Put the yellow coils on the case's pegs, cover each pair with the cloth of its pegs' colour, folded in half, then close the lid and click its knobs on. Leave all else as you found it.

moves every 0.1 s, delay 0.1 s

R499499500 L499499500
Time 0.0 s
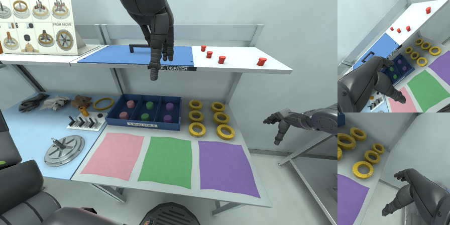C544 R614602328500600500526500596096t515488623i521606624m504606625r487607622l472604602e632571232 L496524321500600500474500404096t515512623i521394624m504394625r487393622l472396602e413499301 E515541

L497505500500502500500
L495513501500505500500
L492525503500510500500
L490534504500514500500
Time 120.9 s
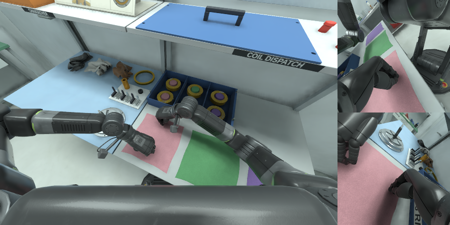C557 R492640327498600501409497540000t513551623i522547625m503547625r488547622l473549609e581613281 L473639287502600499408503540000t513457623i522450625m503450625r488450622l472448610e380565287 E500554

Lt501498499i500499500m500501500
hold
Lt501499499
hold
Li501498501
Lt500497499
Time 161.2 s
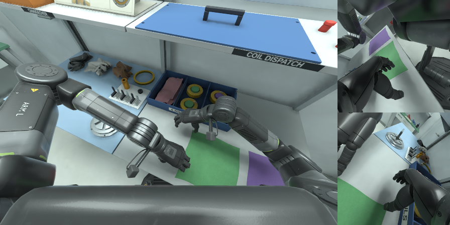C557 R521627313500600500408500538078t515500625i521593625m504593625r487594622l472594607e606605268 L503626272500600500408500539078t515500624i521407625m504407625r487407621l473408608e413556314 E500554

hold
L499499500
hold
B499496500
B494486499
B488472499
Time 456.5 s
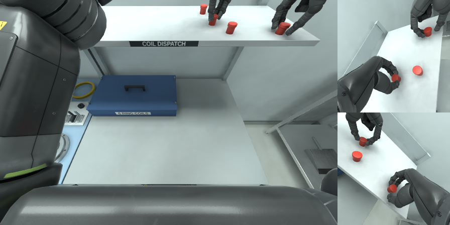C557 R585533347500600500487500599034t516523624i528571625m506572625r490540564l479540557e624533275 L537531366500600500429500430017t514470624i524439625m506437625r490457556l478458551e459511308 E500554

Ri496501500r500500502
Rl500500502 Lt502479493m499513494
Rr500500501
hold
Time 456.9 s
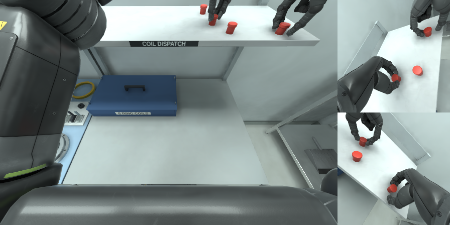C557 R585533347500600500487500599034t515523624i524571625m506572625r490540566l478540559e624533275 L537531366500600500429500430017t515470624i524439625m506437625r490457556l478458551e459511308 E500554

R499497499l501499501
R499495499
R498494499
R498494499
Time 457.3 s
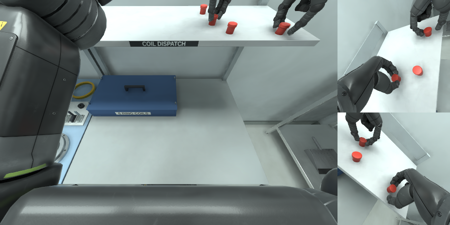C557 R585532347500600500487500599034t515522624i524571625m506572625r490540566l479539560e624533275 L537531366500600500429500430017t515470624i524439625m506437625r490457556l478458551e459511308 E500554

R498495499
hold
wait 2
R499499500t500504501i500494500m500494500
R499499501t500510501i500489500m500489500
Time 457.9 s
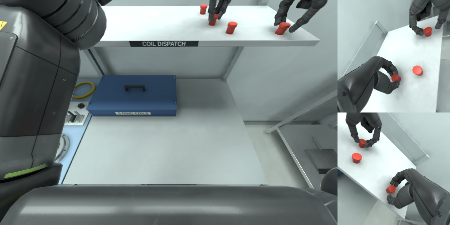C557 R584531348500600500487500599034t515523624i524571625m506572625r490540566l479539560e624532276 L537531366500600500429500430017t515470624i524439625m506437625r490457556l478458551e459511308 E500554

Rt500503500i500497500m500498500
Rt500506499i499497499m500497499r500500499l500500499
Rt500509497i499496498m500496498r500500497l500500497
Ri499495499l501500497
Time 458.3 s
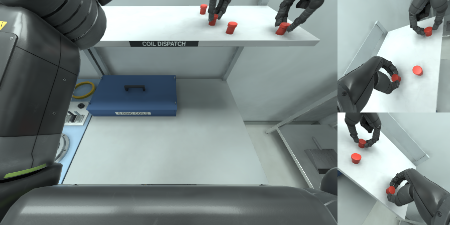C557 R584531348500600500487500599021t515529624i524565625m506565625r490540566l479539559e623532276 L537531366500600500429500430017t515470624i524439625m506437625r490457556l478458551e459511308 E500554

Rt500506499m500497500r500500497
Rm500497499r500500497l501501498
Rt501506499l500500498
Rr500500497l500500498
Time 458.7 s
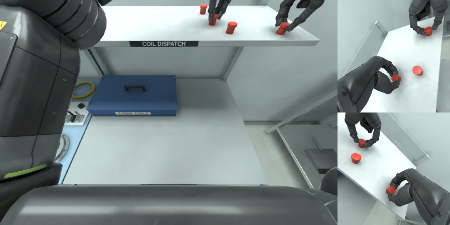C557 R584531348500600500487500599020t515529624i523564625m506564625r490540562l479540556e623532276 L537531366500600500429500430017t515470624i524439625m506437625r490457556l478458551e459511308 E500554

Rt501507498r500500497l500500498
Rl500501498
Rr500501498l500501498
Rt501507498r500501498
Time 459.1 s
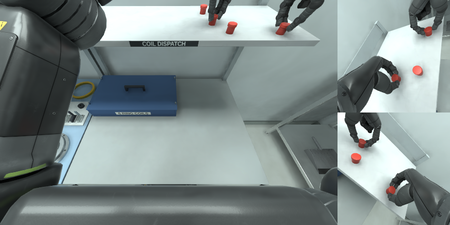C557 R584532348500600500487500599019t515530624i523564625m506564625r490540559l479540553e623532276 L537531366500600500429500430017t515470624i524439625m506437625r490457556l478458551e459511308 E500554

Rl500501498
R499497499 L498497499
R498495499r499501499l500501499 L498494499
R499490498 L498489497
R499486495 L498484496
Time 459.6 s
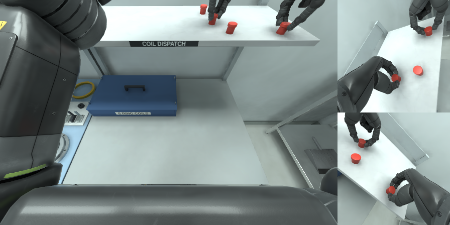C557 R584531348500600500487500599019t515530624i523564625m506564625r490541557l478541551e623532276 L537530366500600500428500430017t515470624i524439625m506437625r490457556l478458551e460511307 E500554

R502482486r500502499 L494478488
R505479473 L487474474500499500500e482482493
R509481461e511497478 L480476461e465479494
R510488454 L476486452500498500500e454483494
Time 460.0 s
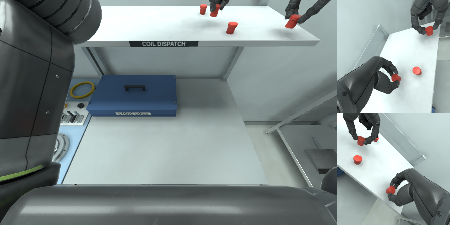C557 R586524341500600500487500599019t515530624i523564625m506564625r490543556l478542551e624530272 L534522360500600500429500430017t515470624i524439625m506437625r490457556l478458551e452505305 E500554

R510495451 L474495448t502475490i497510496m500514493e452488494
R511499452 L474499448t503471489i497512496m500516493e455490492
R512505455 L475499449499499500500t503468486i497514495m500517492e460491490
R512515459 L475499448499498500500t503467485i498515494m499518491e464491488
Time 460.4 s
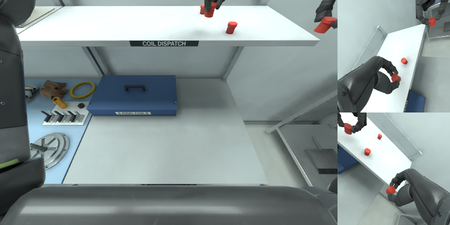C557 R591522323500600500487500599019t515530624i523564625m506564625r490543556l478542551e631533261 L524520341500600501430501428017t515469624i524439625m506437625r490457556l478458551e434500302 E500554

R510527468500501500500 L475502450499498500500t503468486i498514494e467492487
R508537481 L475507451499498500500t503470487i498513495m499517492e468494487
R506545491499502500500 L476518458499498500500t503472488e470500490
R505547497 L478533470499498500500t502473489i497510496m501516492e473507495
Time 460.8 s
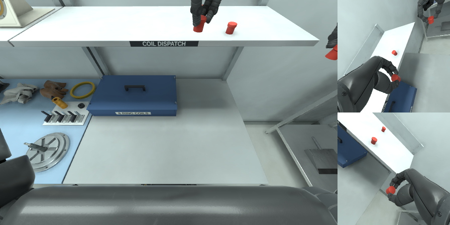C557 R595535313500600501488499599019t515530624i523564625m506564625r490543556l478542551e635542246 L515522322500600501432501426015t515469624i524440624m505437625r490457556l478458551e421498298 E500554

R504548499500502500500 L482546483499498500500t502474490i497510497m500516493
R504547500 L485552492499498500500t502475490i498509497m500515493
R504548500500502500500 L488554495500497500500t501482494i499506498m500512495
R502548500 L488554496t500485495m500511495e488517506
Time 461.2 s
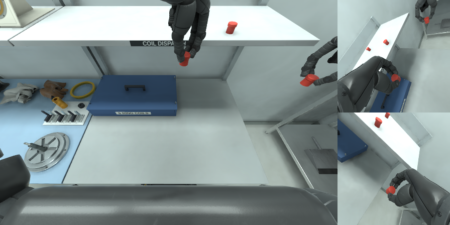C557 R597554312500600500491500600019t515530624i523564625m506564625r490543556l478542551e636548232 L508540315500600500435500424016t515469624i524439625m506436625r490457556l478458551e412504299 E500554

R499547501500501500500 L488553496500498500500i498506498e488517506
R495547502 L486553498500497500500i498505498e490519507
R490547503500499500500 L484554499499496500500t501482494i498506498m500512495e491521508
R487545504 L483553500499495500500t501478492i498508497m500513494e492521507
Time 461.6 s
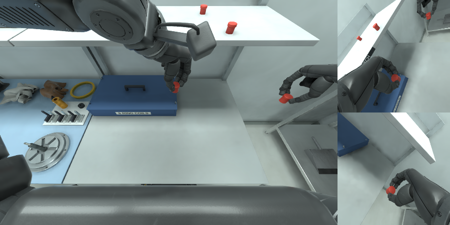C557 R597573312500600500492500600019t515530624i523564625m506564625r490543556l478542551e635550224 L504561313500600501438501422017t515469624i524439625m505437625r490457556l478458551e408512302 E500554

R485545504500498500500 L482553500500494500500t501476491i498510497m500514493
R485546505 L482553501500494500500t501475491m500515493
R484545505501498500500 L482552501500494500500t501475490
R482543506 L482552502500494500500
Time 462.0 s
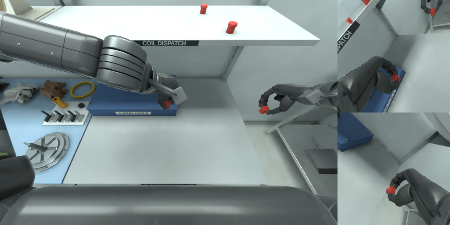C557 R591591314500600500490500599019t515530624i523564625m506564625r490543556l478542551e635549224 L497582313500600500444500417016t515469624i523439625m505437625r490457556l478458551e404522305 E500554

R476539508500498500500 L478551503500494500500e490531504
R468531512500497500500 L474548505500494500500t501477492m500514494
R461521515500496500500 L467539509500492500500
R456510518500496500500 L458527515501488500500t501479492i499509497
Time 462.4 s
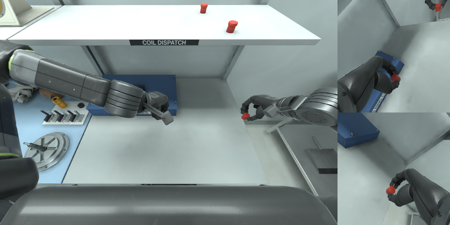C557 R581605317500600500486500599019t515530624i523564625m506564625r490543556l478542551e636550237 L488602315500600500451500413016t514469624i524439625m505436625r490457556l478458551e398535305 E500554

R455504518500496500500e494502556 L452515520501486500500t501480493i499508497m500513494
R455501519500497500500e491498557 L449507522500486501500
R455501518501497500500e485499557 L449503522500486501500t501481494i498507498
R455501518501496500500 L449501523500486500500
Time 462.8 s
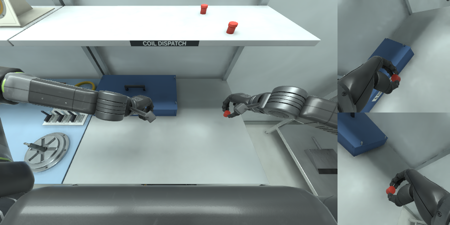C557 R564608325500600500481500598019t515530624i523564625m506564625r490543556l478542551e633550259 L470608323500600500468500405016t514469624i524439625m505436625r490457556l478458551e384539293 E500554

R455500518500496500500 L449501523500486500500
R455501519500496500500 L449501523500486500500e474504466
R454501519500496500500 L449501522500486500500m501512495e480503469
R455501518500496500500 L450501523500486500500e484503472
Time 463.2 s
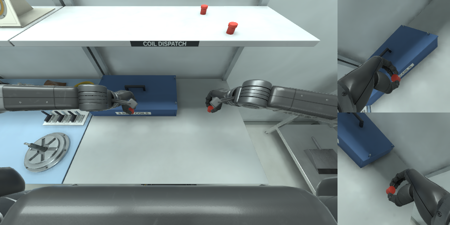C557 R547609333500600500476500597019t515530624i523564625m506564625r490543556l478542551e624552280 L450609332500600500487500401017t514469624i524439625m505437625r490457556l478458551e373541280 E500554

R455500518500497500500 L450501524501486501500i499506498e488505475
R455501518501497500500 L450501525501488501500e488504479
R456501518501496500500 L450501525500490500500e491503481
R456502517500495500500 L451500525500490500500t500482494m499512495e493502485
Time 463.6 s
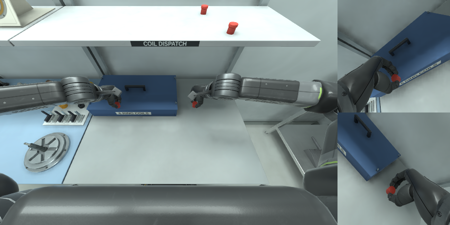C557 R529610340500600500471500596019t515530624i523564625m506564625r490543556l478542551e610553296 L431610342500600500504500400017t514470624i524439625m506436625r490457556l478458551e369543271 E500554

R459502516500495500500 L456499523500490500500t501480493e496502490
R467503514501496501500 L464499520501492501500t501478492i498508497m499513494e498501495
R476503511501497501500 L473498515501494501500t501482494i498506498m500512495
R483503508 L480498511501495501500t501481494
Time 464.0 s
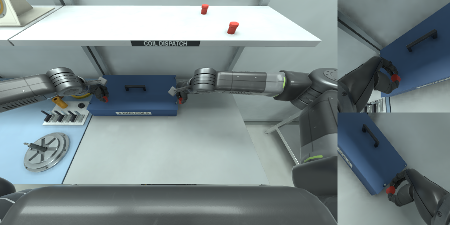C557 R515611346501600500466500594019t515530624i523564625m506564625r490543556l478542551e601554304 L416611350500600500515500401017t514469624i524439625m505436625r490457556l478458551e368543268 E500554

R490502504500498500500 L488498505500497500500t501480493i499507498m500513494
L495499502
hold
hold
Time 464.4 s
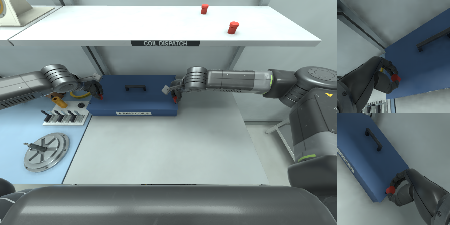C557 R510612349501600500463500593019t515530624i523564625m506564625r490543556l478542551e596555307 L409610353500600500520500402017t514469624i524439625m506436625r490457556l478458551e368543267 E500554

hold
hold
hold
R502499500
R503499500 L503498500
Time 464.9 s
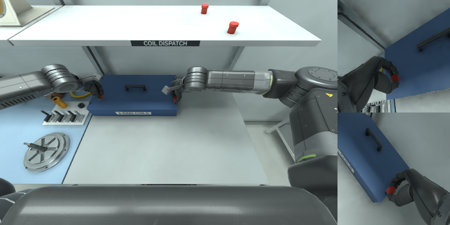C557 R510612349500600500463500593019t515530624i523564625m506564625r490543556l478542551e596555307 L409610353500600500520500402016t514469624i524440625m506436625r490457556l478458551e368543267 E500554

hold
Lt501481494i498506498m500512495
hold
hold
hold
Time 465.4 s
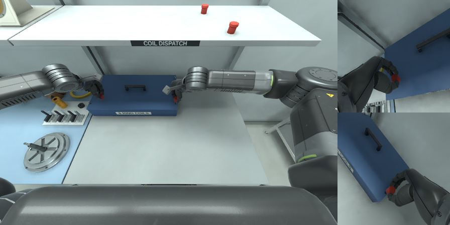C557 R510612349500600500463500593019t515530624i523564625m506564625r490543556l478542551e596555306 L410610354500600500519500402017t514469624i524439625m506436625r490457556l478458551e368543268 E500554

Re500499500 Le499507499
Le499513498
Le499516498
Le498516496
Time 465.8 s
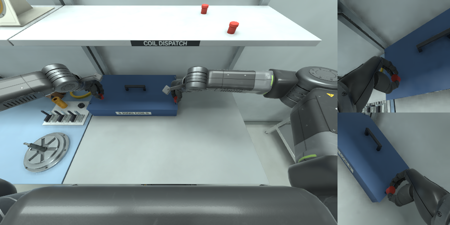C557 R510612349500600500463500593019t515530624i523564625m506564625r490543556l478542551e596555306 L410610354500600500520500402017t514469624i524439625m506436625r490457556l478458551e367547267 E500554

Le499516497
Le500515498
Le500514498
L501499499e500514498
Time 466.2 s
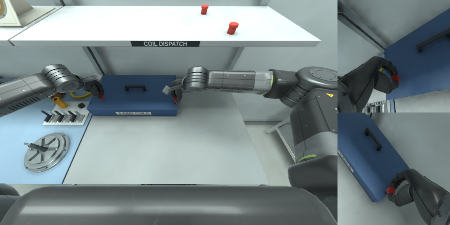C557 R510612349500600500463500593019t515530624i523564625m506564625r490543556l478542551e596555306 L410611354500600500520500402017t514469624i524439625m506436625r490457556l478458551e367553266 E500554

Le500514498
Le501514499
Le501516498
Le502516499
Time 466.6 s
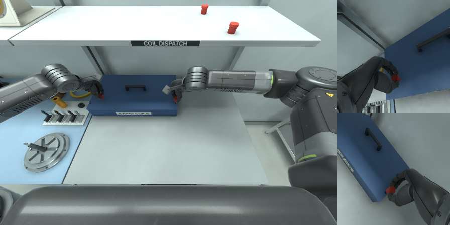C557 R510612349500600500463500593019t515530624i523564625m506564625r490543556l478542551e596555306 L410610354500600500520500402017t514469624i524439625m506436625r490457556l478458551e367559266 E500554

hold
hold
hold
L497498508500499500500
